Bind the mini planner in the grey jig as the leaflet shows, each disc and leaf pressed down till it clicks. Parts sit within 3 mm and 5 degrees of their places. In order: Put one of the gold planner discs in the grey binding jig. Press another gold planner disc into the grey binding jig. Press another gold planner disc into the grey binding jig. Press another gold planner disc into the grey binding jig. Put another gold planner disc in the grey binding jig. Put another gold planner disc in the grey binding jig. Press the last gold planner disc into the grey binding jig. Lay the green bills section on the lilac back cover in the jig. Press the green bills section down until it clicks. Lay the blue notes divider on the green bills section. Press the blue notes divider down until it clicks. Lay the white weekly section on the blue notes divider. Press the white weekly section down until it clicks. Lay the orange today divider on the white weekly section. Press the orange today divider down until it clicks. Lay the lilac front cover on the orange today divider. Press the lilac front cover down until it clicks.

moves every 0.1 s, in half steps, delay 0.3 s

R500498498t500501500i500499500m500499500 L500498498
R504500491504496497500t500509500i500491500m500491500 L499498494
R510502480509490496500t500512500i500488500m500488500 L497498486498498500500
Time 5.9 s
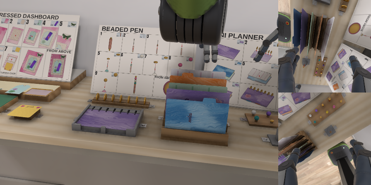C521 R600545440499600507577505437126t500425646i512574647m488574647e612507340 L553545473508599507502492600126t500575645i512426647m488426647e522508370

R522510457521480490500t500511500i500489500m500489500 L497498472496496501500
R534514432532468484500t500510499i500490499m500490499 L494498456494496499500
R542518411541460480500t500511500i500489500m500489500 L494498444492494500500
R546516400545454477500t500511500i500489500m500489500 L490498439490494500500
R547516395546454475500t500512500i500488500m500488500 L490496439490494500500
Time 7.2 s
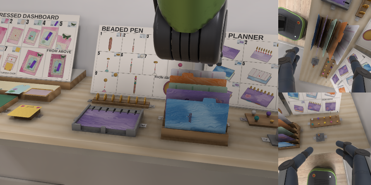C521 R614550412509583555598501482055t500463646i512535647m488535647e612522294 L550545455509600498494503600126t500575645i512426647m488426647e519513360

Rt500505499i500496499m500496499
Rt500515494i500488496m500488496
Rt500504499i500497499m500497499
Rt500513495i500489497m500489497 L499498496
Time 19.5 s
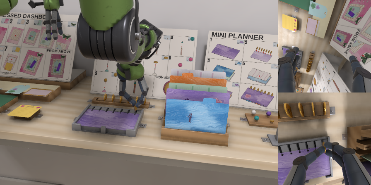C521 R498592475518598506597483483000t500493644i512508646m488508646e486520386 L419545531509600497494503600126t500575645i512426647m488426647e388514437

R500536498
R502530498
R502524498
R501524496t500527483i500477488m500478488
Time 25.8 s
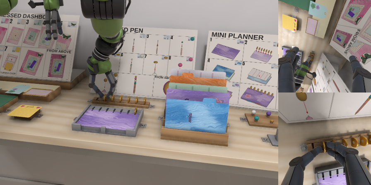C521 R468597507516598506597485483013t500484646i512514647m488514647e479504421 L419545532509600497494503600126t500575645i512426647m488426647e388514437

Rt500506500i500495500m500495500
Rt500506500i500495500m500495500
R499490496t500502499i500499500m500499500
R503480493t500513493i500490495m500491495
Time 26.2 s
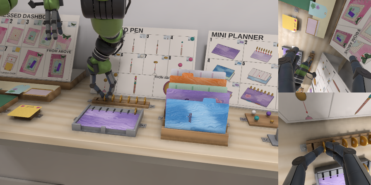C521 R468597507517598506597484482003t500490646i512510647m488510647e479504421 L419545531509600497494503600126t500575645i512426647m488426647e388514437

R509462484t500523485i500482490m500482490
R521448472t500530480i500476486m500476486
R544450441t500528482
R565460414
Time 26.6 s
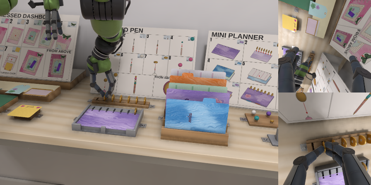C521 R468595507517598506597484482000t500492646i512508647m488509647e479505420 L419545532509600497494503600126t500575645i512426647m488426647e388514437

R582478393
R588490384
R585506388500500500500
R575516400
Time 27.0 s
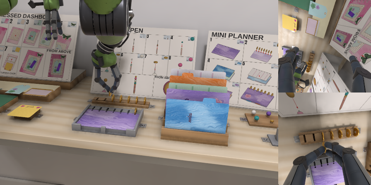C521 R475588498517598506597484482000t500493644i512508646m488508646e481512408 L419545532509600497494503600126t500575645i512426647m488426647e388514437

R553522427
R534522455
R518516476
hold
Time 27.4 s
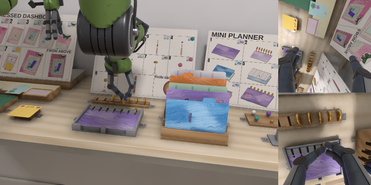C521 R489589481517598506597485482000t500493644i512508646m488508646e484519390 L419545531509600497494503600126t500575645i512426647m488426647e388514437

hold
hold
hold
hold
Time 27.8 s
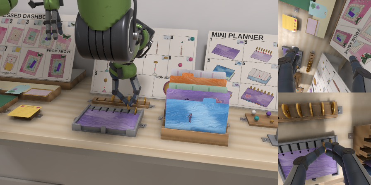C521 R492592477517598506597484482000t500493644i512508646m488508646e484520386 L419545532509600497494503600126t500575645i512426647m488426647e388514437

hold
R498500498499496496500
R498504500497494493500
R496512501496490489500
R496520501496490489500
R496528499498492490500
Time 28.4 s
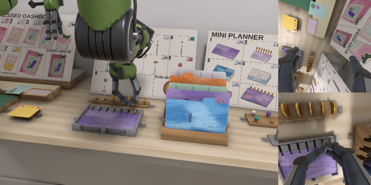C521 R492592476518598506597483483000t500493644i512508646m488508646e484520386 L419545531509600497494503600126t500575645i512426647m488426647e388514437

R498532498499494494500
R502532498
R502530498t500526483i500476486
R502522500
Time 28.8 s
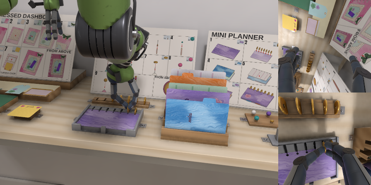C521 R492595477524597505597477488000t500493644i512508646m488508646e484520388 L419545531509600497494503600126t500575645i512426647m488426647e388514437

R502524498
Rt500526483i500476488m500477488
R504520497
R503512495
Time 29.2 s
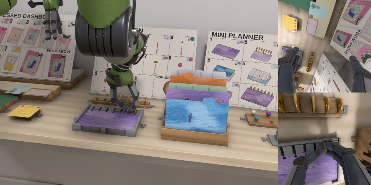C521 R491598477524597505597476489000t500494643i512509646m488509646e484519389 L419545531509600497494503600126t500575645i512426647m488426647e388513437

R503502495
R501494496
R501488496
R501488496
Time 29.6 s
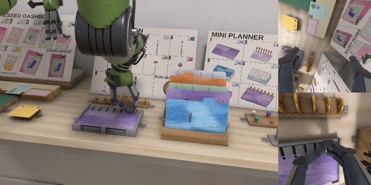C521 R491598477524597505597476489000t500495643i512510646m488509646e484519389 L419545531509600497494503600126t500575645i512426647m488426647e389513437

hold
R499492496
hold
hold
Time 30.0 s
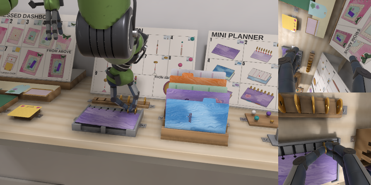C521 R492597477524597505597476489000t500495643i512509646m488509646e484520388 L419545532509600497494503600126t500575645i512426647m488426647e388514437

hold
hold
hold
R500506498
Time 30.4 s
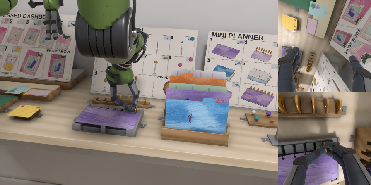C521 R491596477524597505597476489000t500495643i512509646m488509646e484520388 L419545531509600497494503600126t500575645i512426647m488426647e388514437

R500512498t500520489i500481492m500482492
R500512498t500507497i500493498m500494498
Rt500499500i500501500m500501500
Rt500498500i500502500m500502500
Rt500497500i500503500m500503500
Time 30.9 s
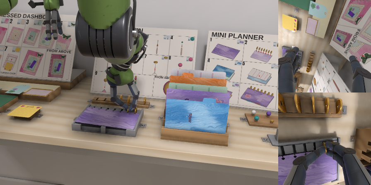C521 R491597477524597505597476489000t500494643i512510646m488509646e484519388 L419545531509600497494503600126t500575645i512426647m488426647e388514437

Rt500497500
Ri500502499
Rt500497501
Rt500496501i500501500
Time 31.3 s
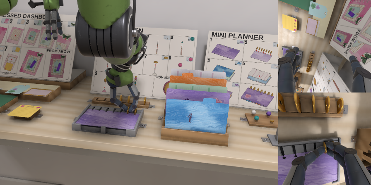C521 R491598477524597505597476489003t500492643i512513647m488512647e484519389 L419545531509600497494503600126t500575645i512426647m488426647e388514437

R500492498
R496482501t500496501
R488468514
R478456535500502502500t500498501m500501500
R462458566501504504500t500498502
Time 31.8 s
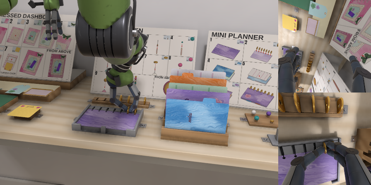C521 R491598477524597505597477489006t500491643i512514646m488513647e484519389 L419545531509600497494503600126t500575645i512426647m488426647e388514437

R447470596503506507500t500497502m500501500
R438484614504508509500m500501500
R436494616504508509500
R447498598504506509500t500499500
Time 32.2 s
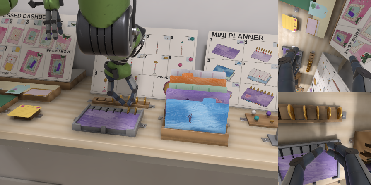C521 R488592482523597505597477489009t500487644i512514647m488513647e484518392 L419545531509600497494503600126t500575645i512426647m488426647e388514437

R459498573503504507500
R475498541
hold
hold
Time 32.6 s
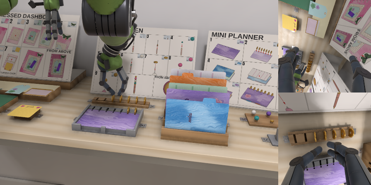C521 R479591500519598505597482484012t500485645i512514647m488514647e482511410 L419545532509600497494503600126t500575645i512426647m488426647e388514437

hold
hold
hold
hold
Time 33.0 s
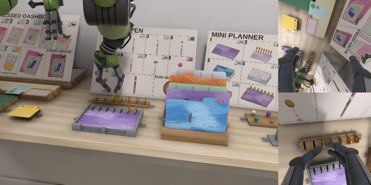C521 R475591506517598506597484483012t500485645i512514647m488514647e482508416 L419545531509600497494503600126t500575645i512426647m488426647e388514437

hold
R502504498
R502510498500502500500
R502522498
R502530498
R502530498
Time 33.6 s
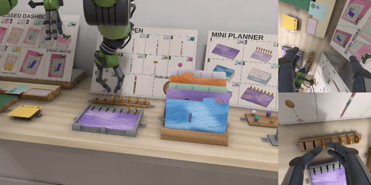C521 R476591506517598506597484483012t500485645i512514647m488514647e482508416 L419545532509600497494503600126t500575645i512426647m488426647e388514437

R502524498
hold
hold
hold
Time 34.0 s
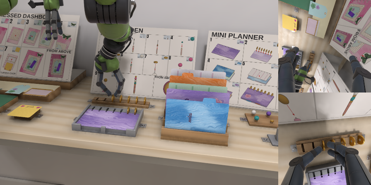C521 R476595506517598506597484482012t500485645i512514647m488514647e482506418 L419545531509600497494503600126t500575645i512426647m488426647e388514437

Rt500504500i500496500m500496500
Rt500505500i500495500m500495500
Ri500495500m500495500
Rt500505500i500495500m500495500
Rt500505500i500495500m500495500
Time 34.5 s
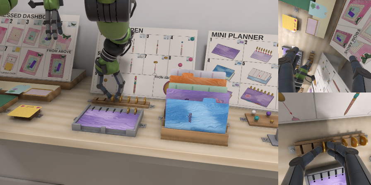C521 R476597506517598506597484482011t500485645i512514647m488514647e482506419 L419545531509600497494503600126t500575645i512426647m488426647e388514437

Rt500501500i500499500m500499500
Rt500511495i500491496m500491496
Rt500521487i500482490m500483490
Rt500529480i500476486m500476486
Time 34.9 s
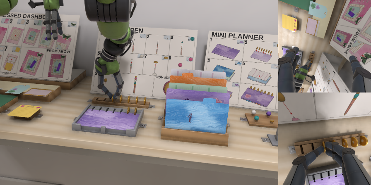C521 R476597506517598506597484482001t500490646i512509647m488509647e482506419 L419545531509600497494503600126t500575645i512426647m488426647e388514437

R500490498t500527482i500477487m500477487
R501478494i500477487
R506458478
R514444457
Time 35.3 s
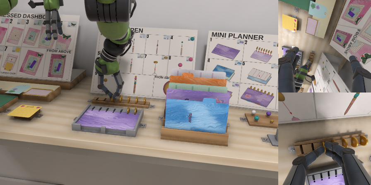C521 R476597506517598506597484482000t500493644i512508646m488508646e482506419 L419545532509600497494503600126t500575645i512426647m488426647e388514437

R528448419
R538464389
R543490372
R543508374
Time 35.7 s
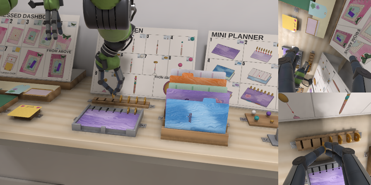C521 R477591502517598506597484482000t500493644i512507646m488508646e482509414 L419545532509600497494503600126t500575645i512426647m488426647e388514437

R532520402
R521522437
R509516470
R504510487
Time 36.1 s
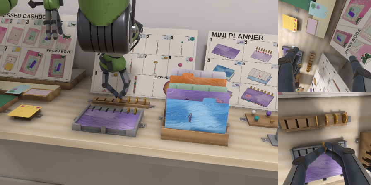C521 R484589483517598506597485482000t500493644i512507646m488508646e483518393 L419545531509600497494503600126t500575645i512426647m488426647e388514437

hold
hold
hold
hold
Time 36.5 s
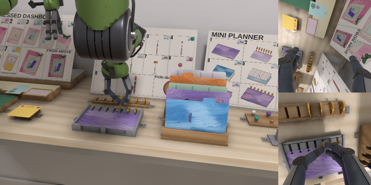C521 R485592478517598506597484482000t500493644i512507646m488508646e483520386 L419545532509600497494503600126t500575645i512426647m488426647e388514437

hold
hold
hold
hold
